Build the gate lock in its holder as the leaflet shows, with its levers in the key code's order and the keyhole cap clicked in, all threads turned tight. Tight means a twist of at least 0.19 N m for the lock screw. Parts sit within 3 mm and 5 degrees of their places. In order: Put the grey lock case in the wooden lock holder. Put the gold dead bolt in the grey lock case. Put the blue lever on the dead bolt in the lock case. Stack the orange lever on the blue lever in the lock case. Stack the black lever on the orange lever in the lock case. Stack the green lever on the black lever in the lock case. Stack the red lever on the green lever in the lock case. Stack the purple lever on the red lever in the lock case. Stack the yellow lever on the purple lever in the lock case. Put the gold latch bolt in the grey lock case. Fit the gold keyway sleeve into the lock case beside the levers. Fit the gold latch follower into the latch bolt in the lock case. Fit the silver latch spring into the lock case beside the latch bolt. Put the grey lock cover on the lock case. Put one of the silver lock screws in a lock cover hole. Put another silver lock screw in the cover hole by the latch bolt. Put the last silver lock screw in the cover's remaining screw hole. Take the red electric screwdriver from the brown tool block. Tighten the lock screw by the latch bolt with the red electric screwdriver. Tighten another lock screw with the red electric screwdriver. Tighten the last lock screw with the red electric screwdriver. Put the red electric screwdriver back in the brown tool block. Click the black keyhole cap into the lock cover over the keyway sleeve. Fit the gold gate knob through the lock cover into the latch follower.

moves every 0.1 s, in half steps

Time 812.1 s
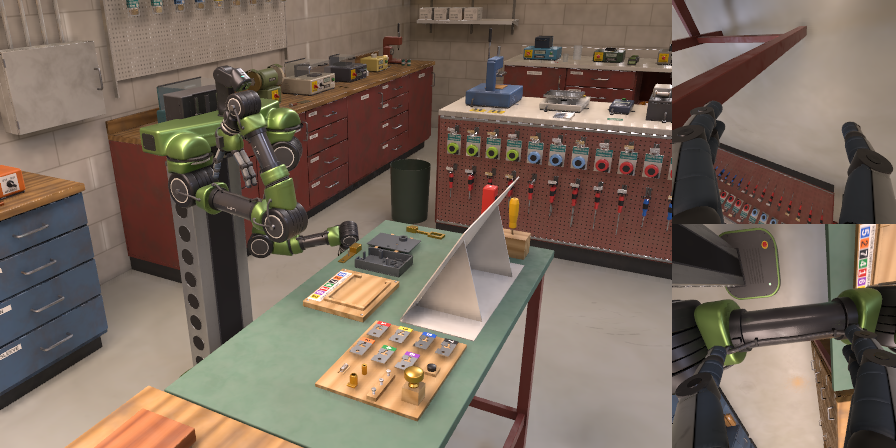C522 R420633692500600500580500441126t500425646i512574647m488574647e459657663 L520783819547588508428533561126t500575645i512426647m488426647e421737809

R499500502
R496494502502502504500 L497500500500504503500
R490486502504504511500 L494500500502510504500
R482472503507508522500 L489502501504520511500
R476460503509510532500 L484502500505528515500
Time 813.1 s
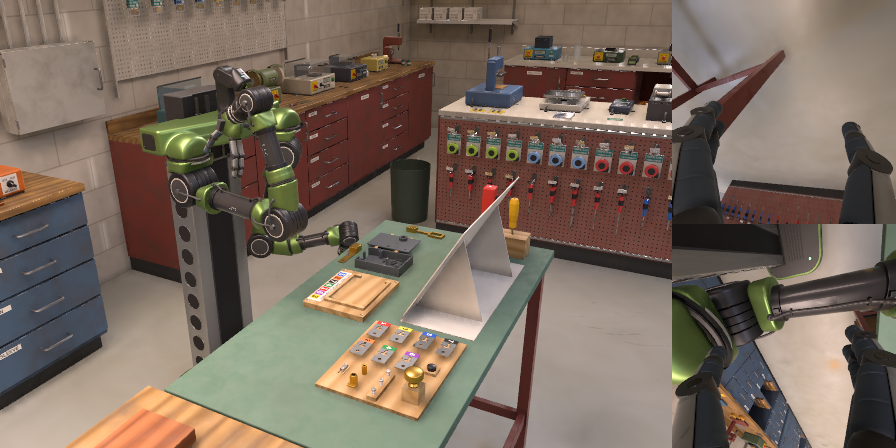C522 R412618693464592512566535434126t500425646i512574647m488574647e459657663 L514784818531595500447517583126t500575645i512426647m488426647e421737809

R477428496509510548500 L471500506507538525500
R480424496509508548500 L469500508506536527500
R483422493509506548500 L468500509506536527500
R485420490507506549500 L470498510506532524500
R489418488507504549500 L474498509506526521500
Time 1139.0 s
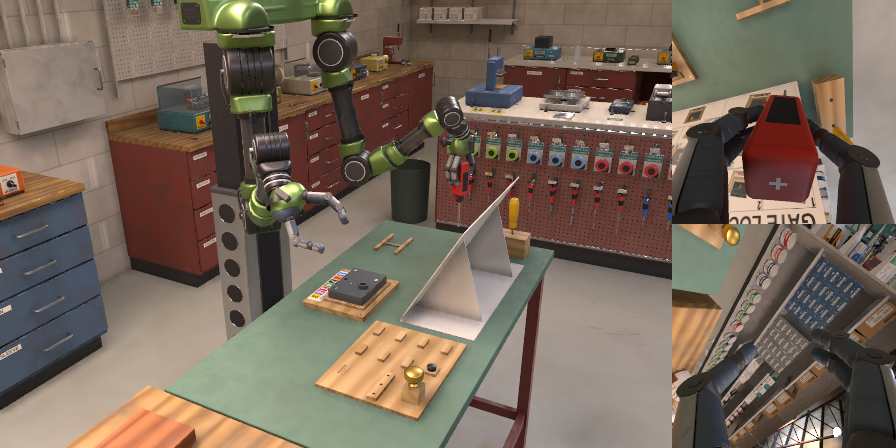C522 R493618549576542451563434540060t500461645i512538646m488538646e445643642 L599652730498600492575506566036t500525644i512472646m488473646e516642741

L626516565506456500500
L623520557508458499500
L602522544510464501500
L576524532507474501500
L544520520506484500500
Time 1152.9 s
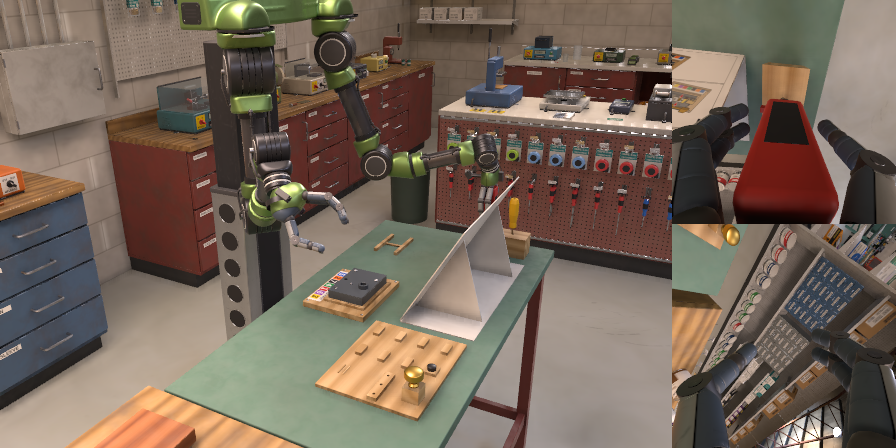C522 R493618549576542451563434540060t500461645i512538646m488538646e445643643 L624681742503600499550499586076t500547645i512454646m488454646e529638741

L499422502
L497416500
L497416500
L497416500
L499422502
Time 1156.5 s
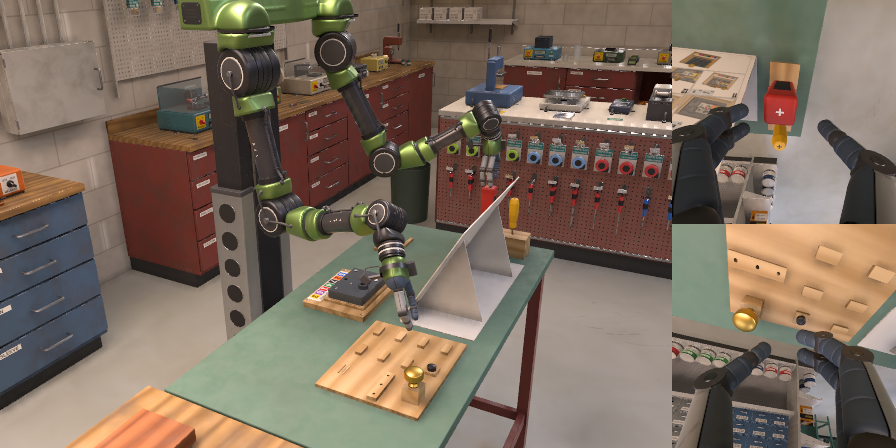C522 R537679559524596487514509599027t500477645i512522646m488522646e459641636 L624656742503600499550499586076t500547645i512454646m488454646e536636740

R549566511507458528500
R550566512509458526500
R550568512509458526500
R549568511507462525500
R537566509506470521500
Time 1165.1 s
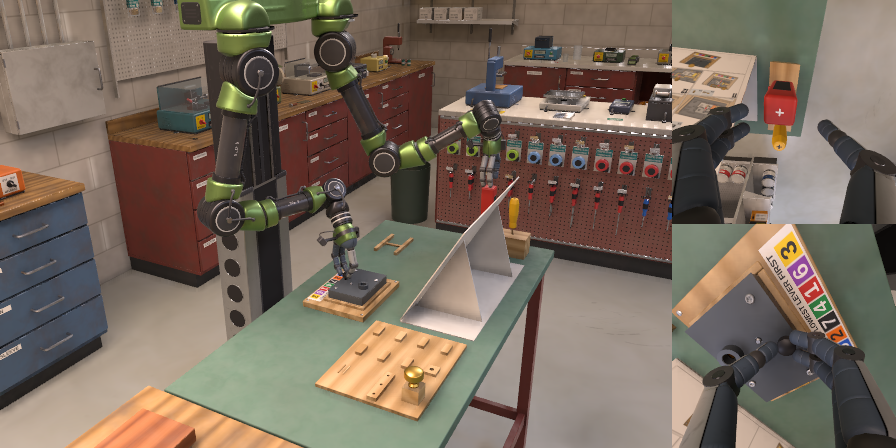C522 R502700665501600500450501587013t500485645i512515646m488516646e420639634 L624656742503600499550499586076t500547645i512454646m488454646e536635740

R497510500
R497510500
hold
R497504500
hold
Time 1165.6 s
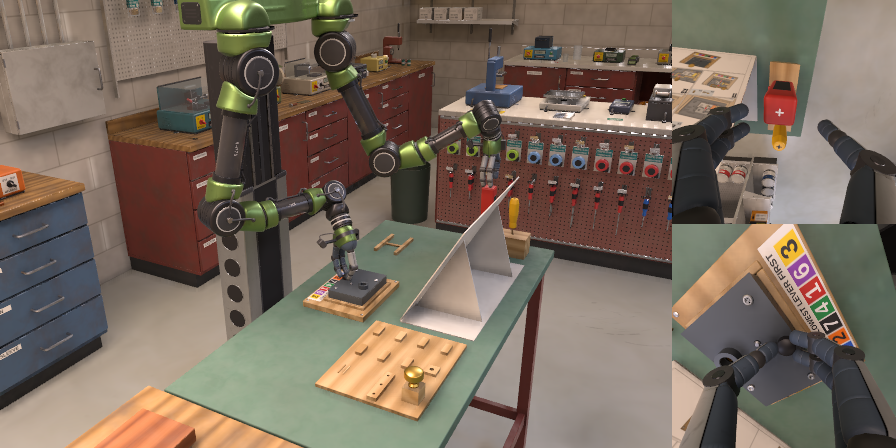C522 R502701665501600499450502587013t500485645i512515646m488516646e420640634 L624656742503600499550499586076t500547645i512454646m488454646e536635740

hold
hold
Rt500502499i500498499m500499499
Rt500499500i500499500m500499500
R497488500t500498500i500501500m500502500
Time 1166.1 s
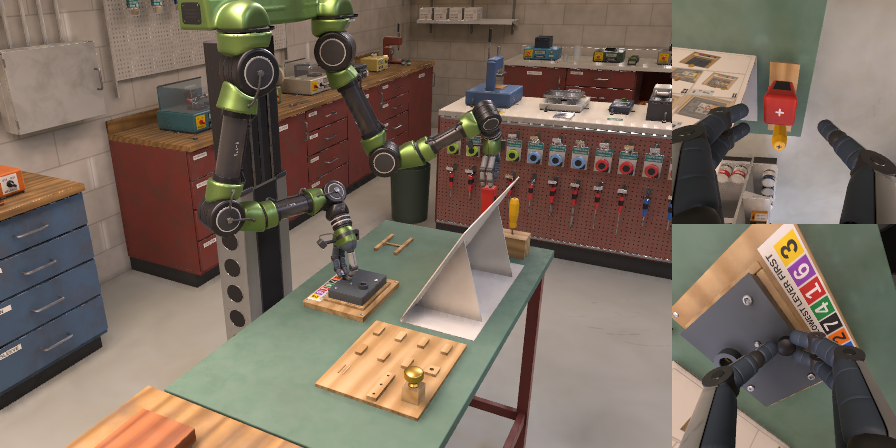C522 R502701665501600499450502587014t500484645i512515646m488517646e420639634 L624656742503600499550499586076t500547645i512454646m488454646e536635740

R497478503t500497500i500503500m500503500
R491476516t500496500i500504500m500504500
R483484528t500494500i500506500m500505500
R482496532m500502500
R483504528m500501501
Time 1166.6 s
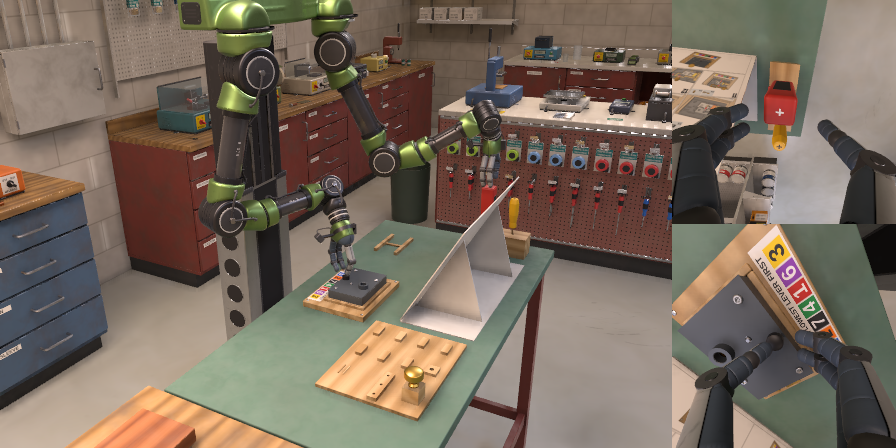C522 R500698669501600499450502587026t500478646i512521646m488521646e421640633 L624656742503600499550499586076t500547645i512454646m488454646e536635740

R490510518
R494512510
R496514505
R496518502
hold
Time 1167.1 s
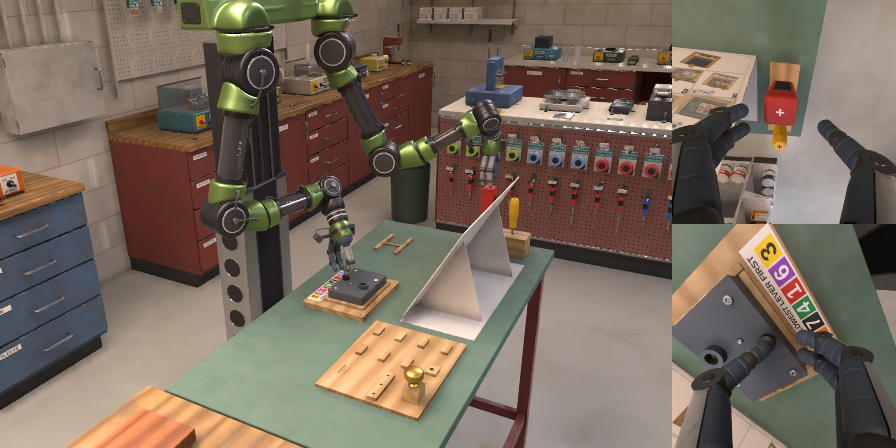C522 R499699670502600498450503587029t500476645i512522646m488522647e422640632 L624656742503600499550499586076t500547645i512454646m488454646e536635740

hold
Rt500502501
hold
R497502500
R498492499t500502501
R505490486
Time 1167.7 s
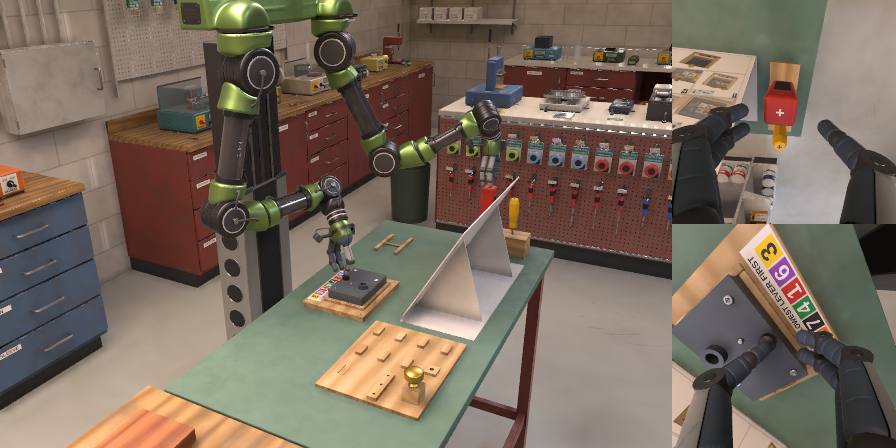C522 R499699670502600498450503587028t500476646i512522646m488522647e423640632 L624656742503600499550499586076t500547645i512454646m488454646e536635740

R511490472t500502500
R512498468t500501500
R511506472t500499500
R507516483 L497498500
R504522490
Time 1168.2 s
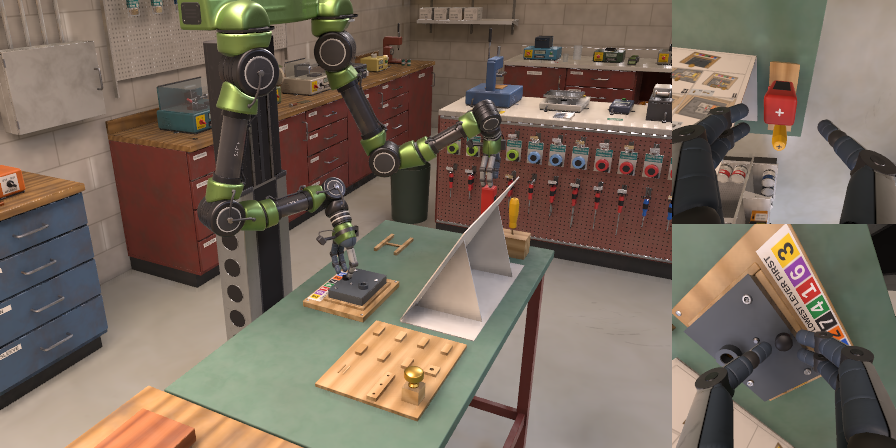C522 R501699666501600499450501587027t500478646i512522646m488522647e420640634 L624656742503600499550499586076t500547645i512454646m488454646e536635740

hold
R498510499
hold
hold
hold
Rt500505500i500496500m500495500
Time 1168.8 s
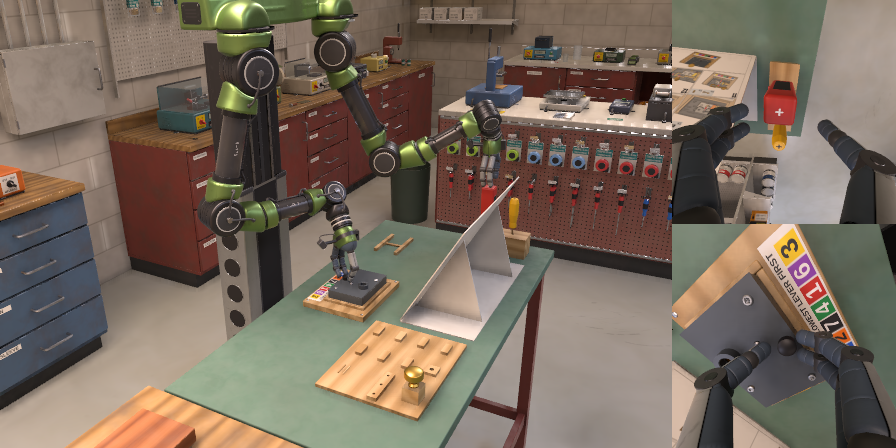C522 R502702665501600499450502587027t500477646i512522646m488522647e420640634 L625656742503600499550499586076t500547645i512454646m488454646e536635740

Rt500506500i500495500m500494500
Rt500506500m500494500
Rt500505500i500495500m500498500
Rt500502499i500499500m500498499
Rt500504498i500498499m500495498
Rt500506497i500496498m500493497
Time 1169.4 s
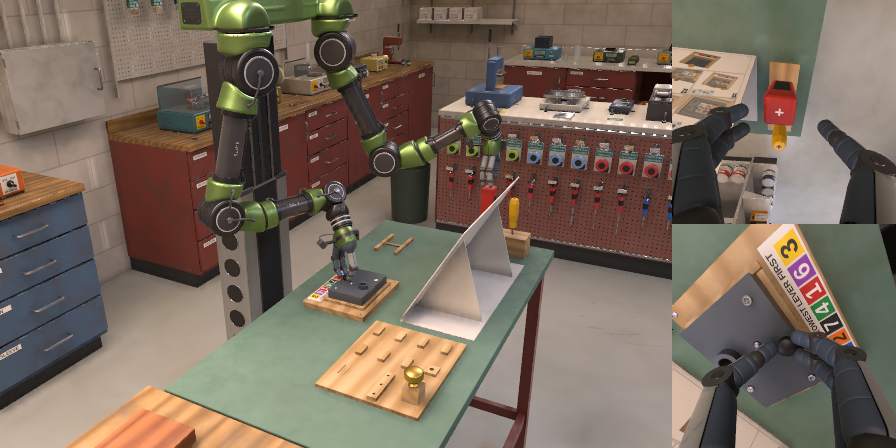C522 R502702665501600499450501587014t500485645i512515646m488517647e420640634 L625656742503600499550499586076t500547645i512454646m488454646e536635740

hold
Rt500506498i500496499m500492498
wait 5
R497496500
hold
R497494500
hold
R498494499
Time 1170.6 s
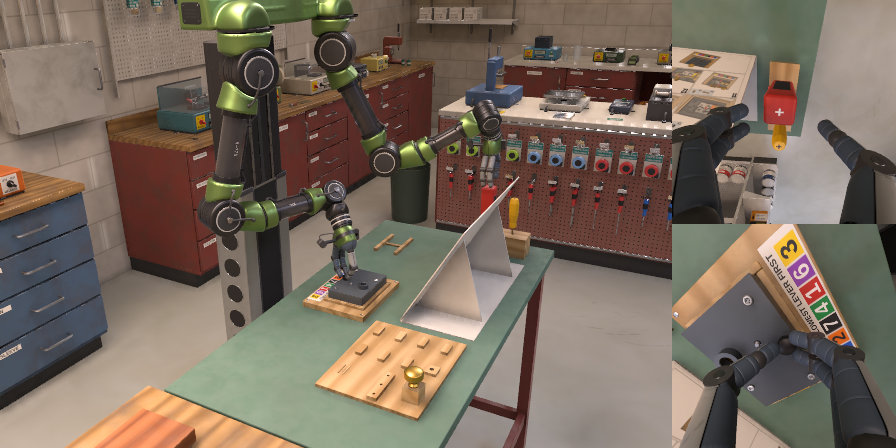C522 R502701665501600499450502587010t500487644i512514646m488516647e420639634 L625656742503600499550499586076t500547645i512454646m488454646e536635740

Rt500502500
R498498499
Rt500501500m500496499
Rt500502499m500496499
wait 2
Rt500501500m500497499
Rt500495501i500503501m500501500
Rt500489502i500508501m500506500
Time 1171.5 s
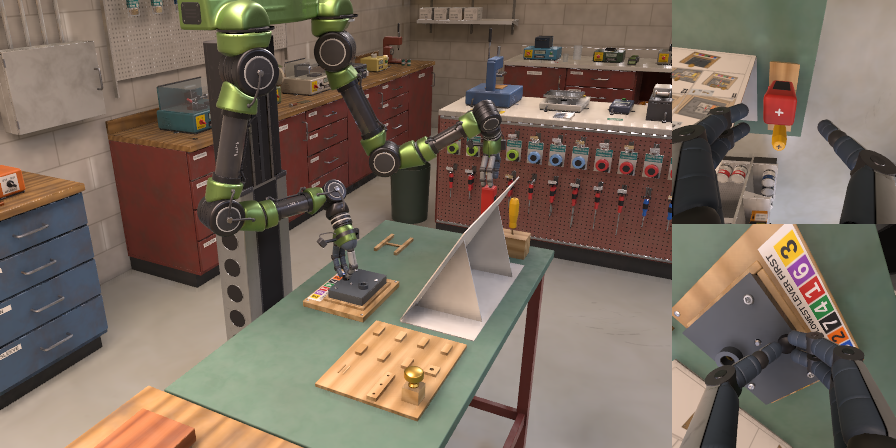C522 R502700665501600499450501587009t500488644i512514646m488514646e420639634 L625656742503600499550499586076t500547645i512454646m488454646e536635740

Rt500488502i500509501m500508500
R497500500m500508500
hold
Rm500502500
hold
R499490502
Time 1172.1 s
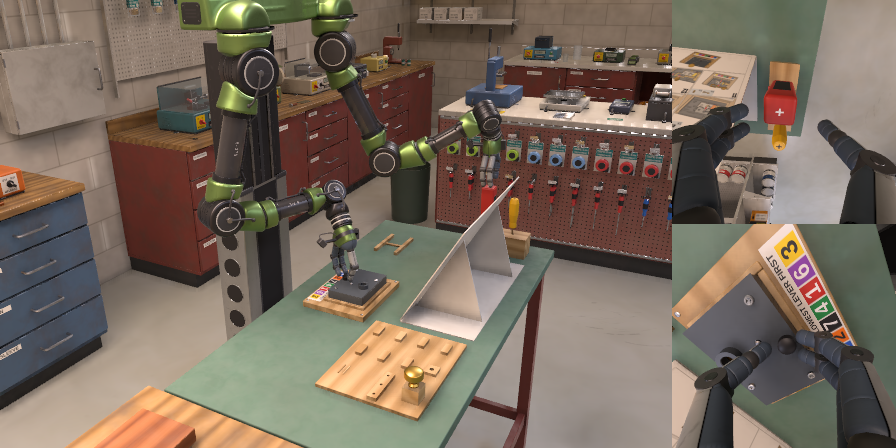C522 R502701665501600499450502587027t500477646i512522646m488522646e420639634 L624656742503600499550499586076t500547645i512454646m488454646e536635740

R497472500
R497458500
R497450500
R497458500
R497472500
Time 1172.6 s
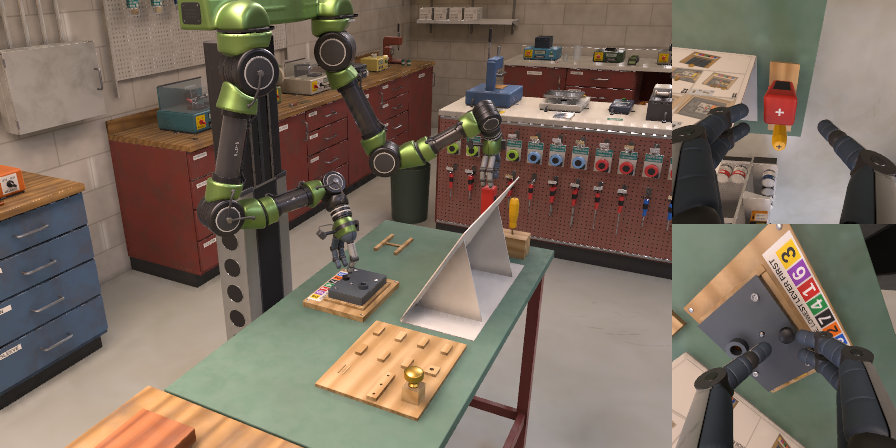C522 R502693665501600499450502587027t500477646i512522646m488522646e420639634 L625656742503600499550499586076t500547645i512454646m488454646e536635740

hold
hold
hold
hold
R503498481501502498500t500491500i500509500m500508500
R507498461t500486500i500513500m500513500
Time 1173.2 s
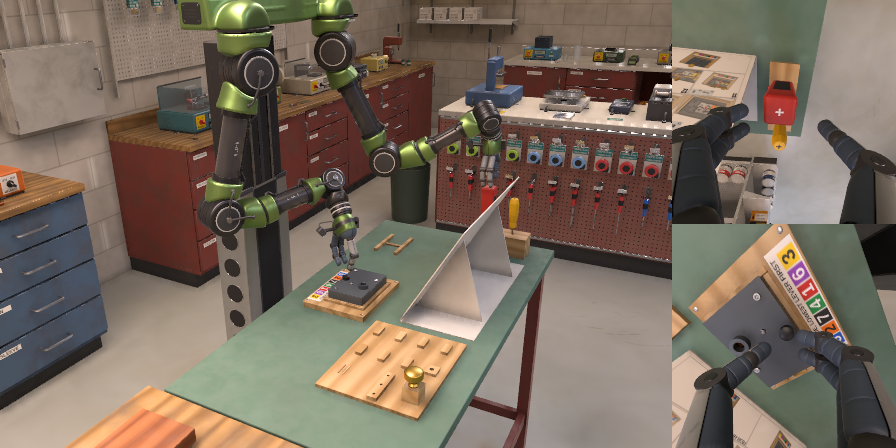C522 R502692665501600499450501587030t500476646i512523647m488524646e419639634 L625656742503600499550499586076t500547645i512454646m488454646e536635740

R517496429501504496500t500488500i500512500
R523494404501506496500
R529490382501508493500
R531490370501508493500
R532490366501508493500
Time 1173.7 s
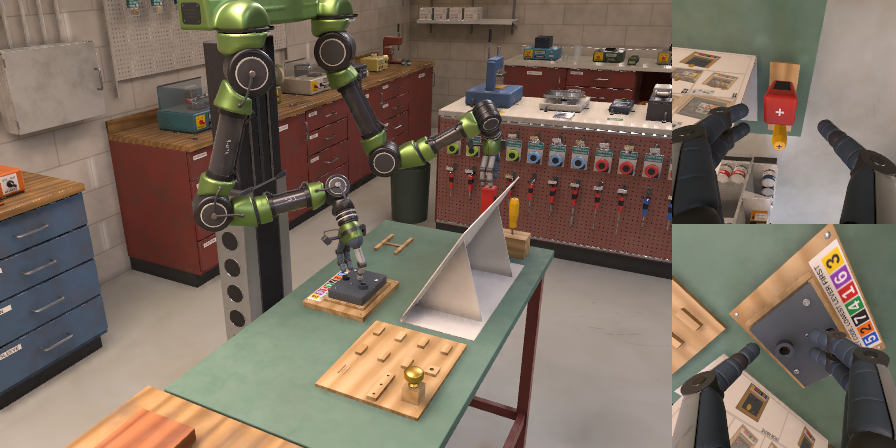C522 R507691646504600501454501589054t500464646i512535647m488535646e412638643 L624656742503600499550499586076t500547645i512454646m488454646e536635740

R533490362501508493500
R533490362499508492500
R535490360498508493500
R535490360498508493500
R535490360500508494500
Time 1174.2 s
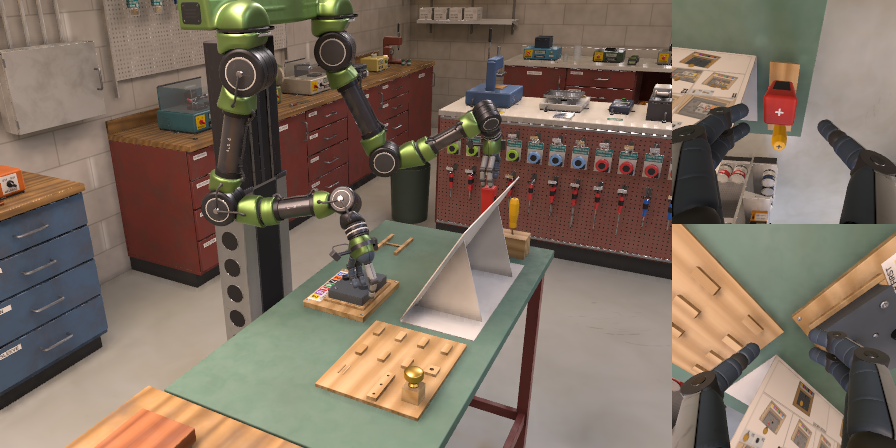C522 R514689621508600502458501591054t500464646i512535646m488535646e420641656 L625656742503600499550499586076t500547645i512454646m488454646e536635740

R535490360501508493500
R535490360501508493500
R533488362501508493500
R533488362501508493500
R533488362500508494500
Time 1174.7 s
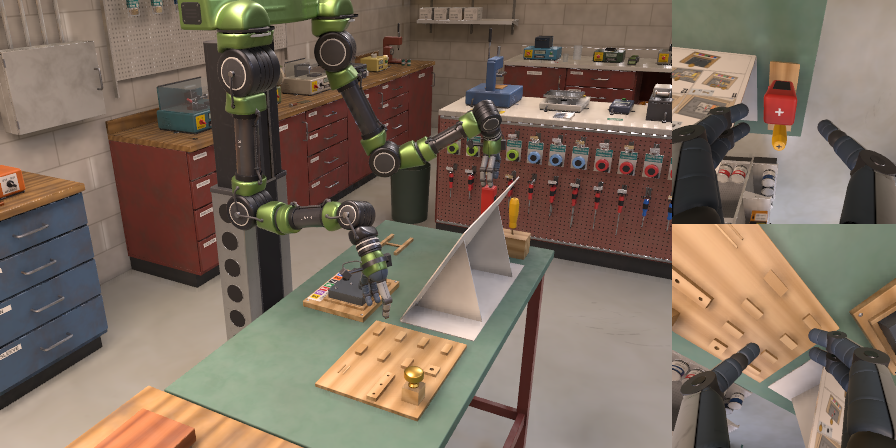C522 R522687590512599504464501593054t500464646i512535646m488535646e438644653 L625656742503600499550499586076t500547645i512454646m488454646e536635740

R533490362500508494500
R533490362501510493500
R532490363502510494500
R533488362502508494500
R532488363502508494500
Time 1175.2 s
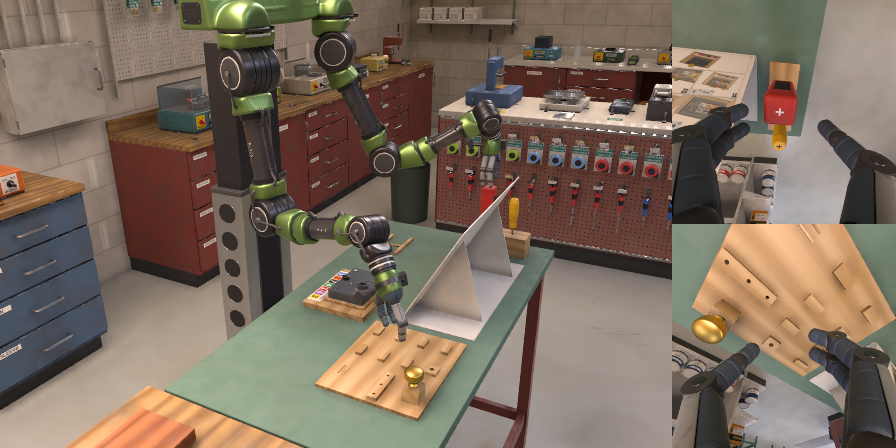C522 R529686565516599505469500595054t500464646i512535646m488535646e455642637 L625656742503600499550499586076t500547645i512454646m488454646e536635740

R532488366502508494500
R530492375501508496500
R522506405
R513522440500504497500
R505526470
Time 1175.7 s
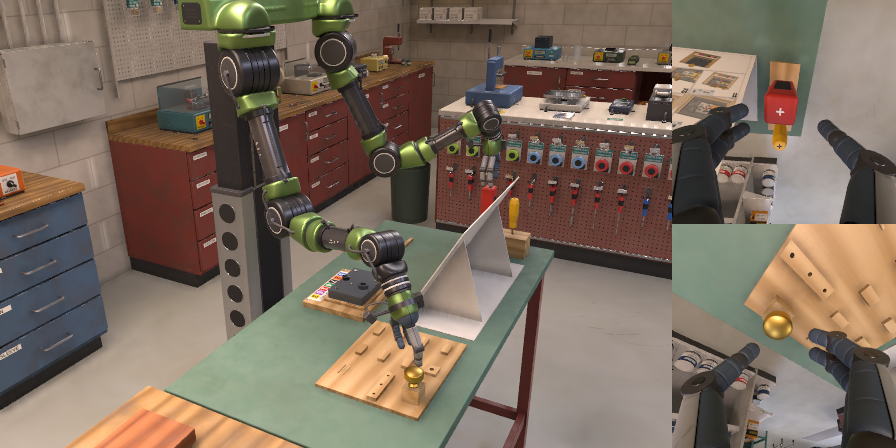C522 R536685540519598506473499596054t500464646i512535646m488535646e466636620 L625656742503600499550499586076t500547645i512454646m488454646e536635740

R502522489
R498516499
R499512502
hold
R499504502
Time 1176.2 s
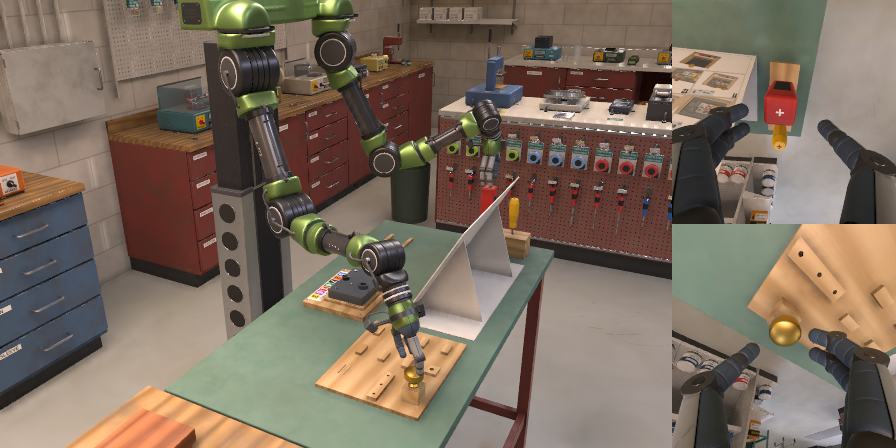C522 R537690538520598506474500597054t500464646i512535646m488535646e467636619 L624656742503600499550499586076t500547645i512454646m488454646e536636740

hold
hold
hold
hold
R500508503
R502520504
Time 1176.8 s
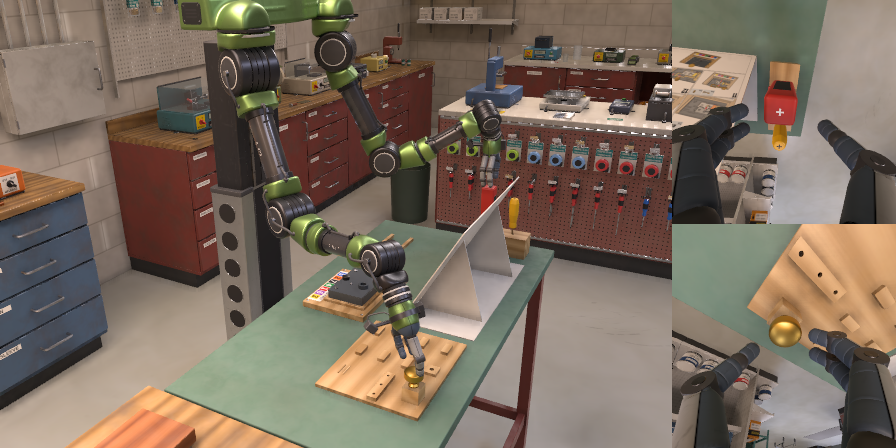C522 R537690538520598506474500597054t500464646i512535646m488535646e467636620 L624656742503600499550499586076t500547645i512454646m488454646e536635740

R502530504
R500534503498500499500
R499534502
R499532502
R497522500
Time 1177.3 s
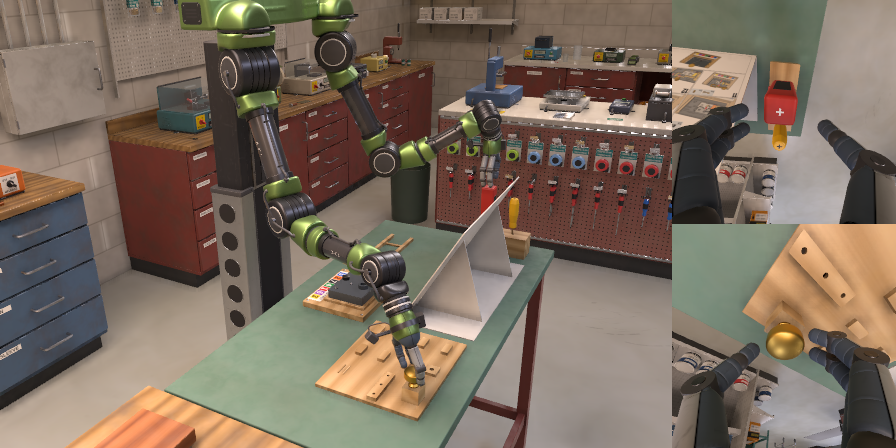C522 R537697538520598505474500597054t500464646i512535646m488535646e467636620 L624656742503600499550499586076t500547645i512454646m488454646e536635740

hold
hold
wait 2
Rt500505500i500495500m500495500
hold
R499498502t500505500i500495500
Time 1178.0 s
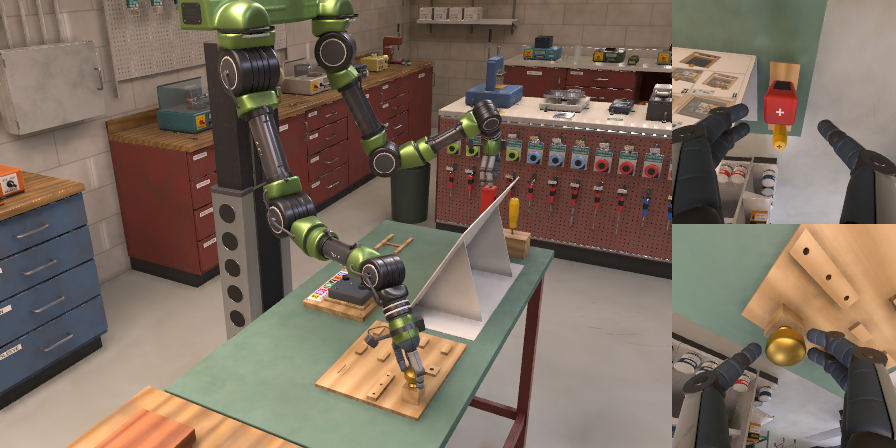C522 R537699538521598505474500597048t500467646i512532647m488532646e467636620 L624656742503600499550499586076t500547645i512454646m488454646e536635740

Rt500505500i500495500m500495500
Rt500505500i500495500
Rt500506500i500495500m500496500
Rt500506500i500499500m500496500
Rt500501500i500501500m500496501
Rt500505498i500496499m500498499
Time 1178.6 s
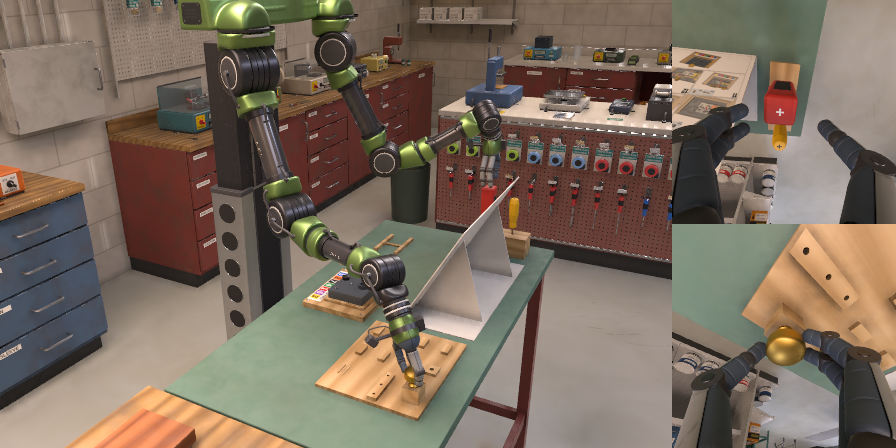C522 R537699538521598505474500597038t500473646i512529647m488527647e467636620 L624656742503600499550499586076t500547645i512454646m488454646e536635740

Rt500514495i500488497m500491497
Rt500522492i500481495m500484495
Rt500524491i500480494m500482495
Rt500523491
hold
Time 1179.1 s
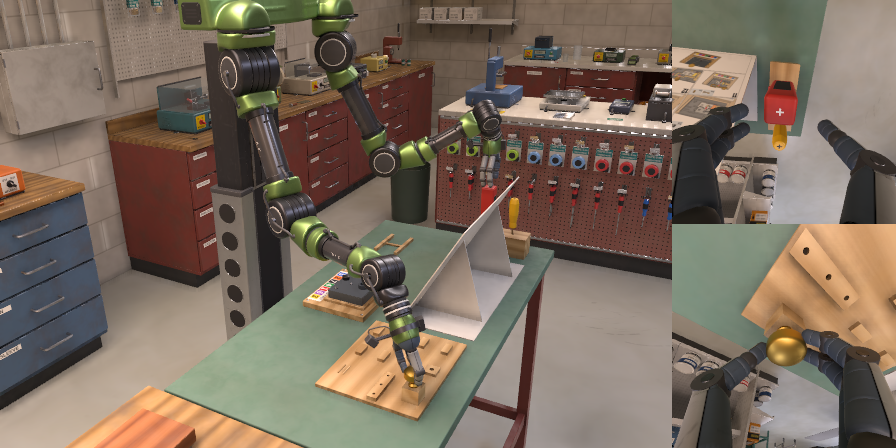C522 R537699538520598505474500597034t500476645i512527647m488526646e467636620 L624656742503600499550499586076t500547645i512454646m488454646e536635740

Ri500480494
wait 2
R499480502
R499460502
R499440502
R498428506
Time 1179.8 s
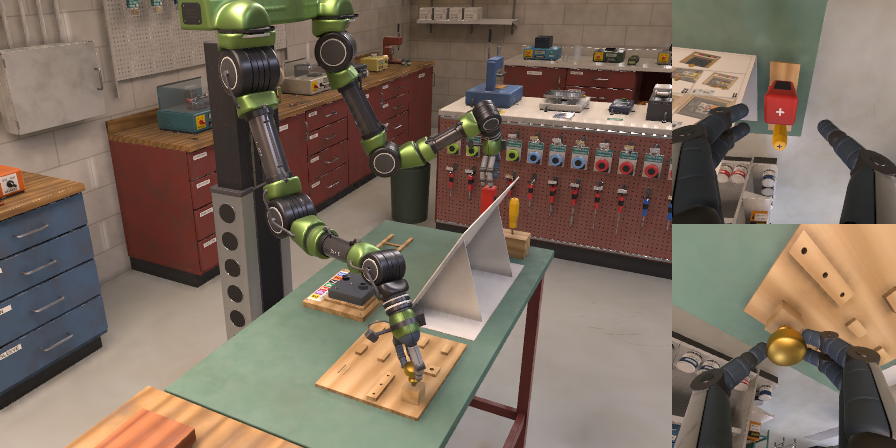C522 R537694538520598505474500597034t500476645i512527647m488527646e467636620 L624656742503600499550499586076t500547645i512454646m488454646e536636740

R493432526
R488442550
R481460585t500522492m500481494
R475474614502502501500
R470484634
